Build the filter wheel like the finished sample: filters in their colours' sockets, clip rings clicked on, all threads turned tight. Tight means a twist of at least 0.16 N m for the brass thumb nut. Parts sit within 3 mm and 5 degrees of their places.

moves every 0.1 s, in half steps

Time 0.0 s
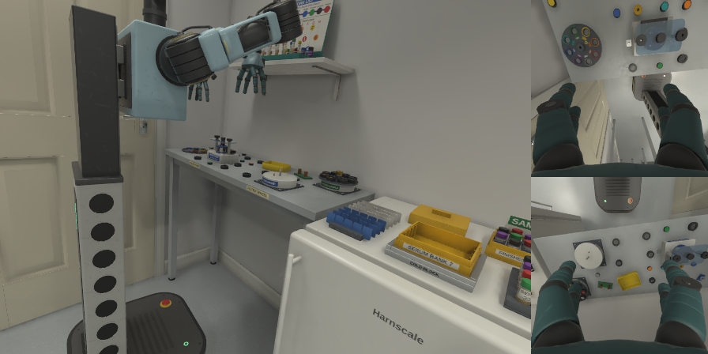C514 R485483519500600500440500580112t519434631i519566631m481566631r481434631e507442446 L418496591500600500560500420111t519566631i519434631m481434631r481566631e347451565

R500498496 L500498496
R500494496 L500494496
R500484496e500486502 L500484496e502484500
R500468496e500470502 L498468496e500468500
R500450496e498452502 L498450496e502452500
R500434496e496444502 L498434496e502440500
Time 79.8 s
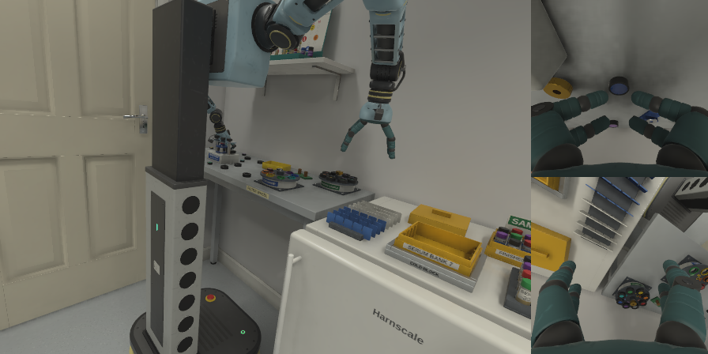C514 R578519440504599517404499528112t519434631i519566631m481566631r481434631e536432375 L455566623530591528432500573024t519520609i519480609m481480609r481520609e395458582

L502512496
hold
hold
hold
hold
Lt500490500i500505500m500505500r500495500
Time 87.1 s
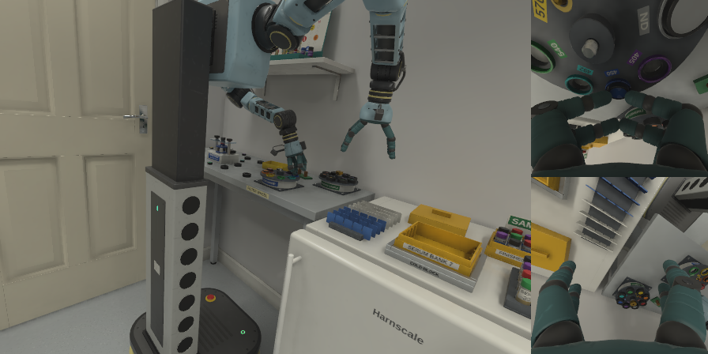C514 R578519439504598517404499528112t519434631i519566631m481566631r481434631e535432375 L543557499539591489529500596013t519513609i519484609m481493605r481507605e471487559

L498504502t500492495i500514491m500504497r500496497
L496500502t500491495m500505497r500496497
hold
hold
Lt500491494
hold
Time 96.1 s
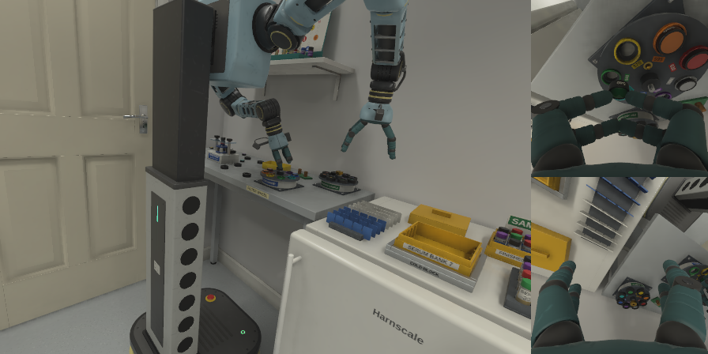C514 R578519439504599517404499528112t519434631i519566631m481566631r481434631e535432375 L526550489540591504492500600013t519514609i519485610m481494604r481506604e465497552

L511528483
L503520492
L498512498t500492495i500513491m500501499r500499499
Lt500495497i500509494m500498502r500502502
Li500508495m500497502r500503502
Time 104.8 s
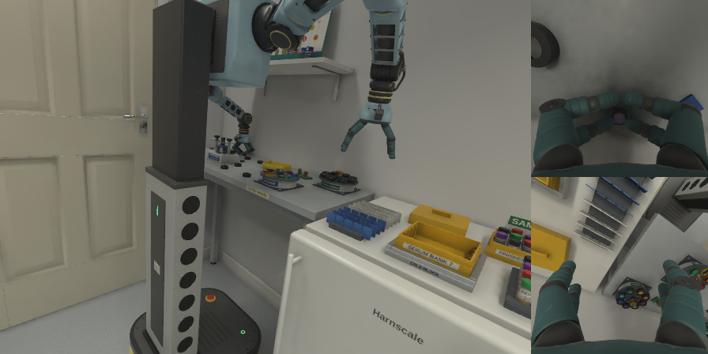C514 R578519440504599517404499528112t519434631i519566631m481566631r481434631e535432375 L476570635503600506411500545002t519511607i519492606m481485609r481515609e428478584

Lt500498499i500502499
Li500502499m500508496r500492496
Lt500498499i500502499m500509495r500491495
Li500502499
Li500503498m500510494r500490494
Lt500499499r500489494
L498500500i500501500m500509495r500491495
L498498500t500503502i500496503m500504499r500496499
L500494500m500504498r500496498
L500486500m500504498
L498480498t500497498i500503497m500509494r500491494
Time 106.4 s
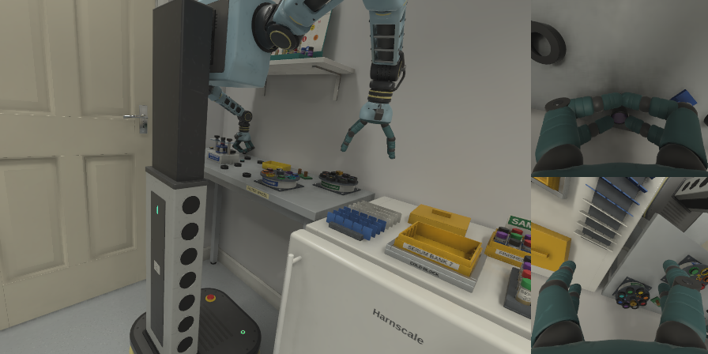C514 R578519440504599517404499528112t519434631i519566631m481566631r481434631e535431375 L476567636503600506411500545000t519508606i519496605m481485610r481515610e426477584

Lt500504503i500494504m500504498r500496498
L498496498500498500500i500495503
L499488492500496500500t500501500i500499500m500506496r500494496
L503478482500492500500t500496497i500506495m500512492r500488492
L511468459500484498500t500491493i500513489m500518486r500482486
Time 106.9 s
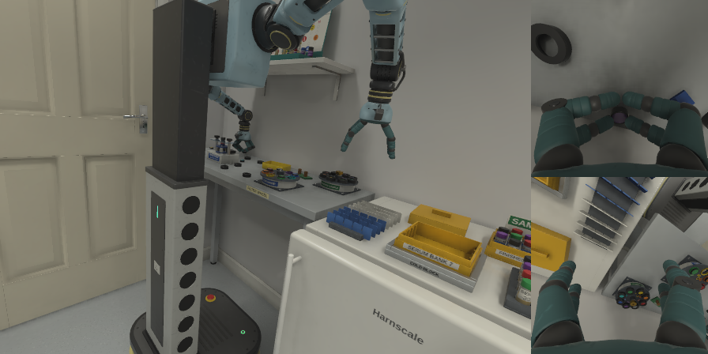C514 R578519440504599517404499528112t519434631i519566631m481566631r481434631e535431375 L477565634503600506410500543000t519509606i519495605m481485610r481515610e425476585

L517462436500476498500t500491493i500513490m500519484r500481484e458474507
L529462407500464500500t500495496i500507494m500518485r500482485
L539462386500454500500t500499499i500502499m500514490r500486490
L548466372498448500500t500502501i500497502m500509494r500490494
L553468367498444498500t500505503i500493504m500504497r500495497
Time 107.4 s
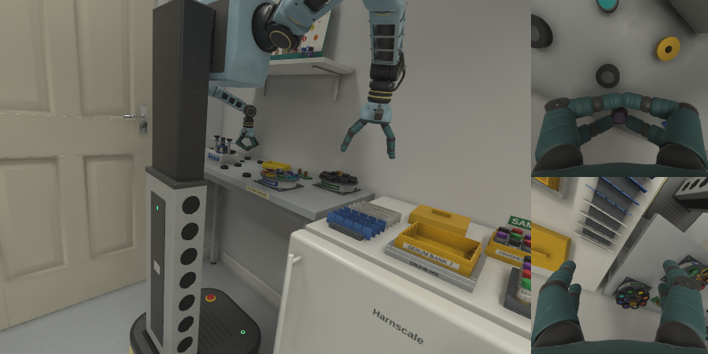C514 R578519440504599517404499528112t519434631i519566631m481566631r481434631e535432375 L483559616501600508402500518000t519509606i519495604m481485610r481515610e418472585

L557474365498444498500t500505503i500493504m500504498r500496498
L559476365500442500500t500502501i500497501m500506496r500494496
L563478366500442500500t500495497i500506495m500513491r500487491
L565480366500442500500t500489491i500515487m500520483r500480483
L566482368498442498500t500488490i500516485m500523478r500477478e557532491
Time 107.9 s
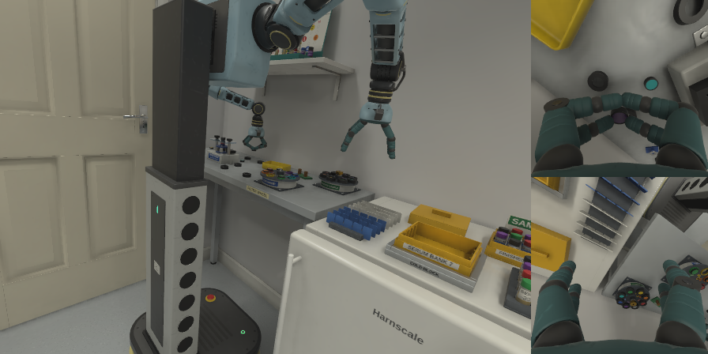C514 R578519440504599517404499528112t519434631i519566631m481566631r481434631e535432375 L495554590499600508402500480000t519507604i519497602m481485610r481515610e422476584

L566482368498442498500t500493494i500510491m500522479r500478479
L568484370498442498500t500497497i500505496m500519484r500481484
L568484370500442500500t500500499i500501500m500515489r500485489
L570486370500442500500t500503501i500497502m500510493r500489493
L570488370500442500500t500505503i500492505m500505497r500494497
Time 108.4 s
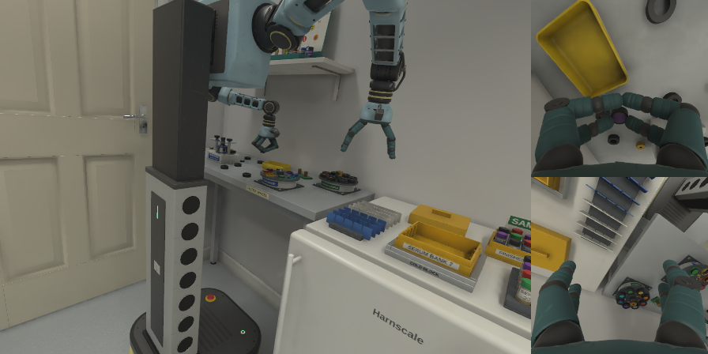C514 R578519440504599517404499528112t519434631i519566631m481566631r481434631e535432375 L508552565496600507416500445000t519510605i519496603m481485610r481515610e435484580

L570490372498440500500t500506504i500492505m500504498r500496498
L570490372498440498500t500502502i500497502m500507496r500493496e594536444
L570490372500440498500t500494496i500508494m500515489r500485489
L570492372500442498500t500487489i500517484m500522480r500478479
L570496372500442498500t500486488i500518482m500525475r500475474
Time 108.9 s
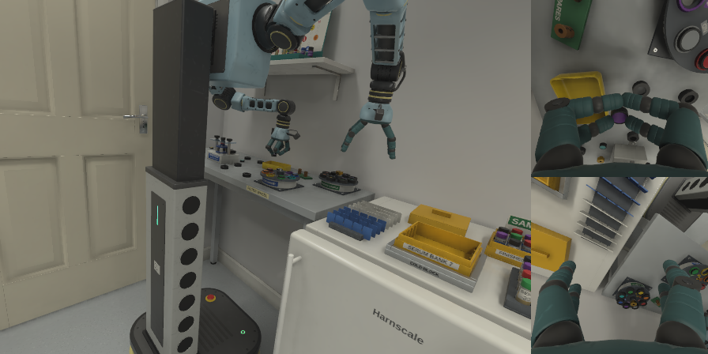C514 R578519440504599517404499528112t519434631i519566631m481566631r481434631e535432375 L522550540494600504444500417000t519508604i519497602m481485610r481515610e453491569

L570498372500442498500t500492493i500510491m500523477r500477477
L566502376500444498500t500496496i500506496m500520482r500480482
L561506385500448498500t500499499i500502499m500517487r500483487
L552514397500454498500t500502500i500498501m500512491r500487490
L543518412500462498500t500505502i500493504m500508495r500492495
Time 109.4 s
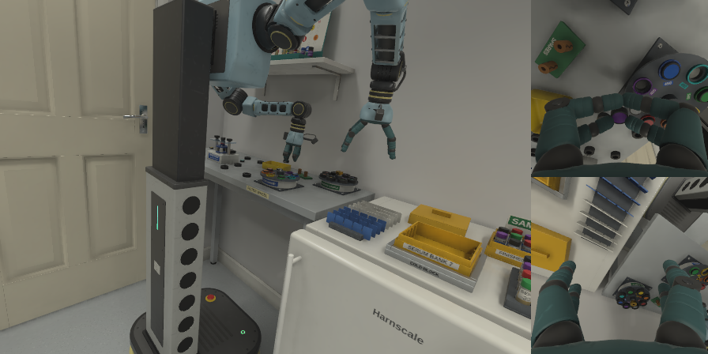C514 R578519439504599517404499528112t519434631i519566631m481566631r481434631e535432375 L533551519493600502474500404000t519509605i519497602m481485610r481515610e468495551

L531526433500470498500t500507504i500490506m500504498r500496498
L522530452500478498500t500503502i500495503m500507496r500493496
L512528471t500495497i500506495m500515489r500485489
L505522484t500487489i500516484m500522479r500478479
Lt500485486i500520479m500526472r500474471
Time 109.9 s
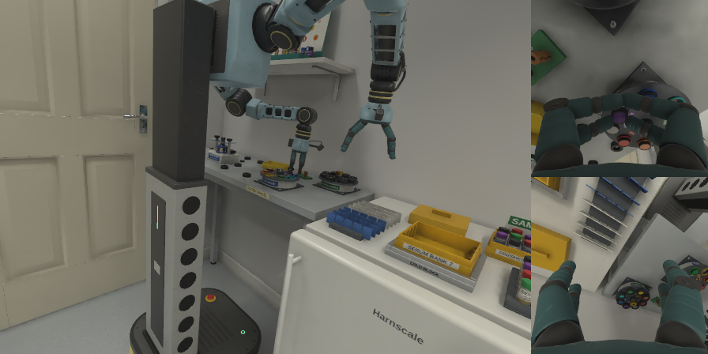C514 R578519440504599517404499528112t519434631i519566631m481566631r481434631e535432375 L538557510493600501488500401000t519508604i519497601m481486610r481515610e473496542

L498506498t500491491i500513488m500525473r500475473
Lt500494494i500508494m500523478r500477477
Lt500497497i500504497m500520483r500480482
Lt500500499i500500499m500516487r500483487
Lt500503501i500496502m500512491r500488491
Lt500506503i500492505m500507496r500492495
Lt500507503i500490506m500504497r500496497
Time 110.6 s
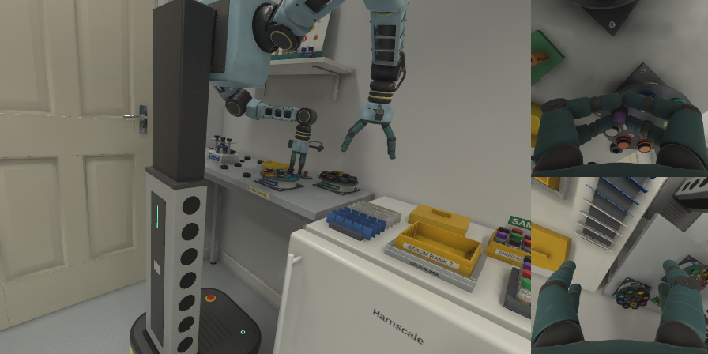C514 R578519440504599517404499528112t519434631i519566631m481566631r481434631e535432375 L538557509493600501488500401003t519512606i519493604m481485610r481515610e473496541

Lt500502501i500496503m500507495r500493495
Lt500493495i500508494m500515488r500484488
Lt500486489i500518483m500523478r500476477
Lt500484485i500521476m500527468r500473467
Lt500490490i500513488m500526471r500474470
Lt500493493i500509493m500524475r500475475
Lt500496496i500506496m500521481r500478480
L496498500t500499498i500502499m500518485r500481485
Lt500502500i500498501m500514489r500485489
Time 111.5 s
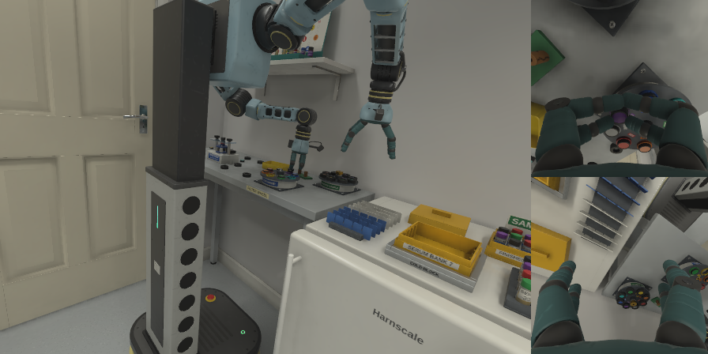C514 R578519440504599517404499528112t519434631i519566631m481566631r481434631e535432375 L538557509493600501488500401000t519508605i519497601m481486610r481515610e473496541

Lt500505502i500494504m500510494r500490493
Lt500507503i500490506m500505497r500495497
Lt500504502i500493504m500507496r500493495
Lt500496497i500504497m500515489r500485489
Lt500487490i500516485m500522479r500477479
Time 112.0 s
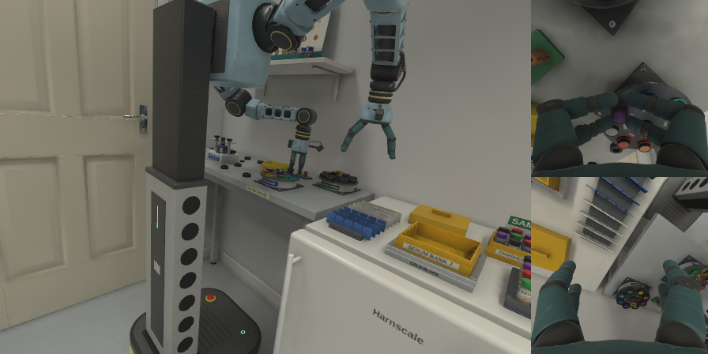C514 R578519440504599517404499528112t519434631i519566631m481566631r481434631e535432375 L538557509493600501488500401002t519511606i519492604m481485610r481515610e473496541

Lt500483484i500521476m500527467r500473467
Lt500488488i500515485m500527469r500473468
L496500500t500493492i500510492m500525474r500475473
L494504500t500496495i500506495m500522479r500477478
L494506500t500498497i500503498m500519483r500480483e500498504
L494510500t500501499i500499501m500516488r500484488e500498504
L496510500t500504501i500495503m500511492r500489492
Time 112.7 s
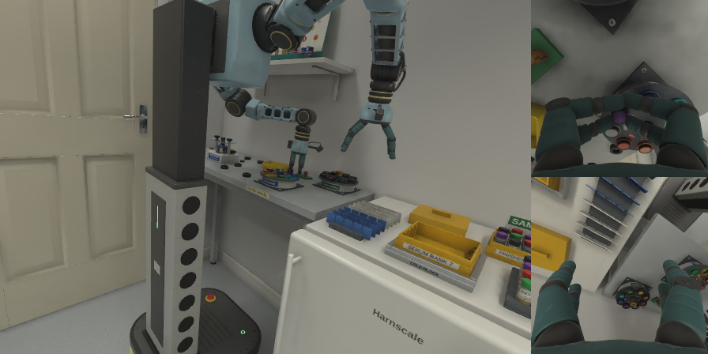C514 R578519440504599517404499528112t519434631i519566631m481566631r481434631e535432375 L538558510493600501488501401000t519509605i519497601m481485610r481515610e473496542

L496512500t500506503i500491506m500506496r500493496
L496512498t500506503i500490506m500504497r500496497
L498512500t500499499i500500501m500511492r500488492
L498514500t500490492i500512489m500520483r500480483
L498510500t500483485i500521477m500526472r500474471
